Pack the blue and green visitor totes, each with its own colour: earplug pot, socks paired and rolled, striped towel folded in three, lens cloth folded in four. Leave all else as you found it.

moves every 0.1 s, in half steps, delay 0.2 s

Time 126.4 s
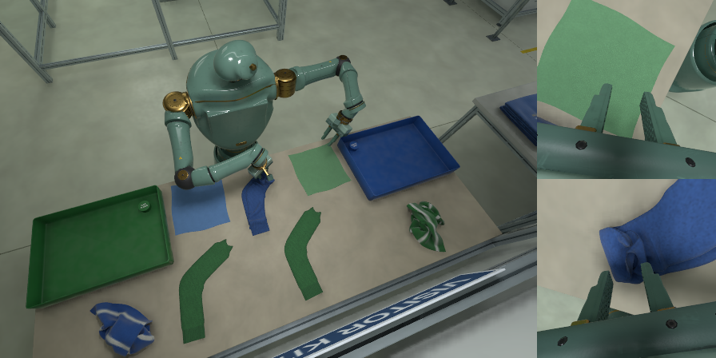C563 R501759388510599511431515429036e426713358 L576738423465590476443500582035e594697508

R518508516479500521500e575466524
R518506516479500521505e572468530
R515506517479500521500e572468535
R512510514480500520497
R508516509482498517500
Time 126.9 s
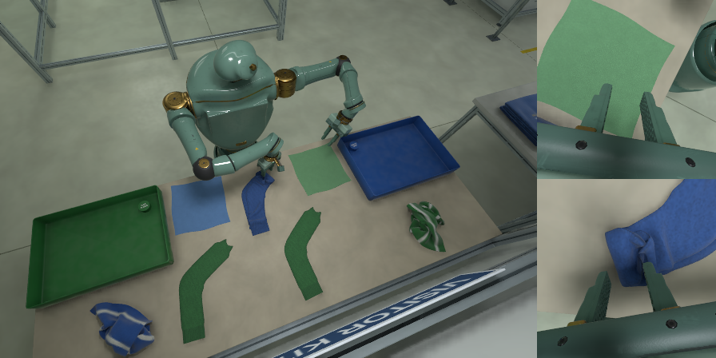C563 R506761392491599491431487429041e445703363 L576738423465590476443500582035e594697508

R503522502485498513500
R497526500489500511500
R496526499492500507500
R495524496495500504500
R497518498
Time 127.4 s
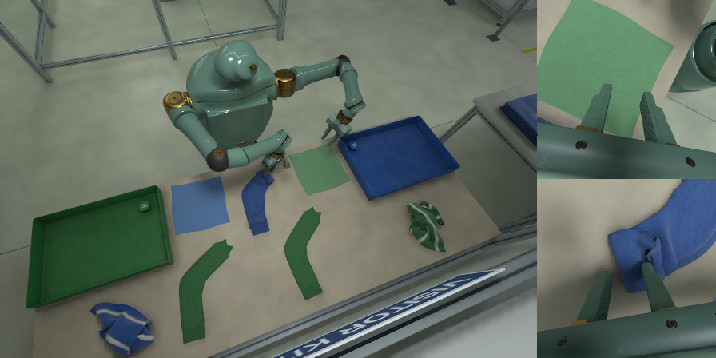C563 R507767394477595477434468432038e458699371 L576738423465590476443500582035e594697508

R497516498
R498512499500500500500
R498508499
hold
hold
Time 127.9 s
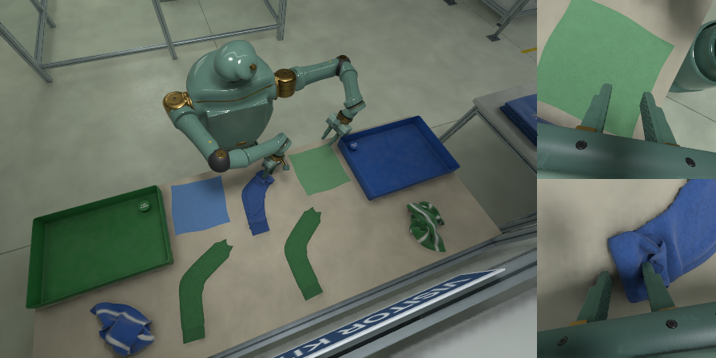C563 R507771393476594476435466433038e459702372 L576738423465590476443500582035e594697508

R499500502500500500494
R497500500501500498500
R498500499501500498494
R498498499501500498500
R498498499501500498495
hold
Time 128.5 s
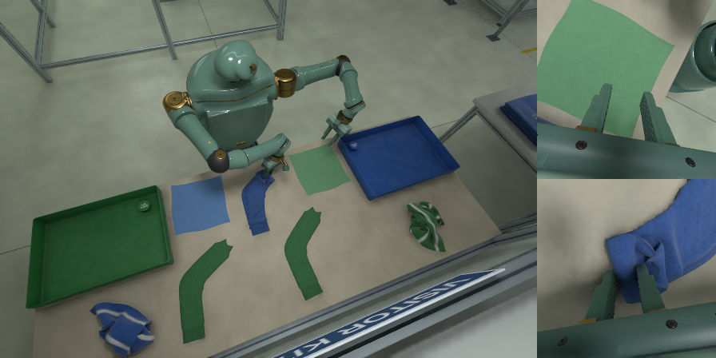C563 R506772393477594476434467432025e458703371 L576738423465590476443500582035e594697508

R497500500501500498495
hold
R499498502501500498495
R498498499
R498500499501500498497
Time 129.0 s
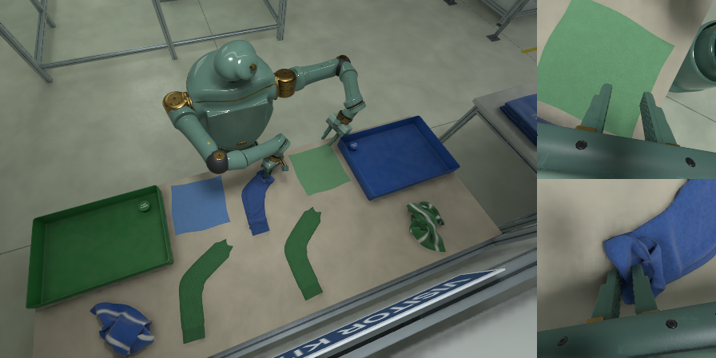C563 R506771393478595477434468432016e457703370 L576738423465590476443500582035e594697508

hold
R499500502500500500497
hold
hold
R500500500
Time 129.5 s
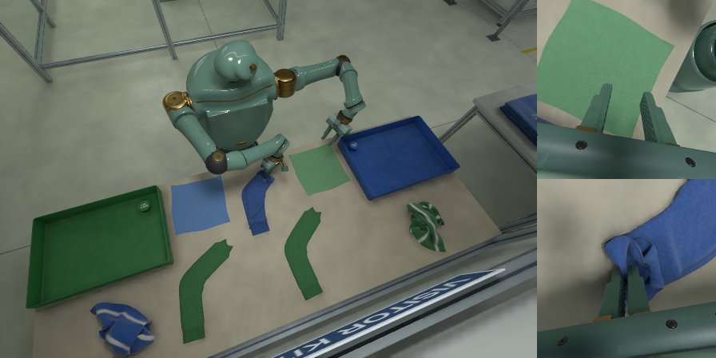C563 R506771392479595478434469432006e456703370 L576738423465590476443500582035e594697508

hold
R500500500502500501504
hold
R499500502500500500500
hold
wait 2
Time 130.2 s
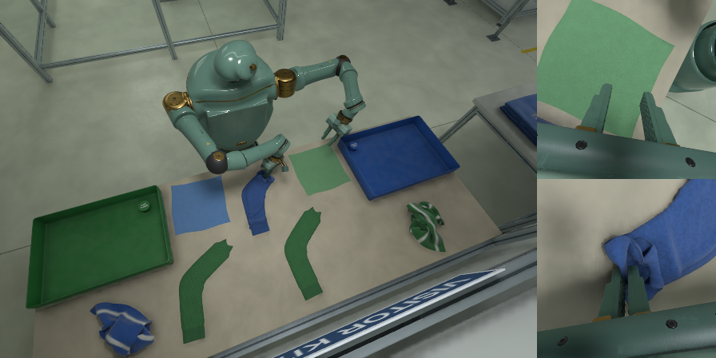C563 R506771392478595478434469432006e457703370 L576738423465590476443500582035e594697508

R498496499504500495500
R497490498509500492500e473514482
R496486495517500485500
R495482494520500480500
R493480492523500477500
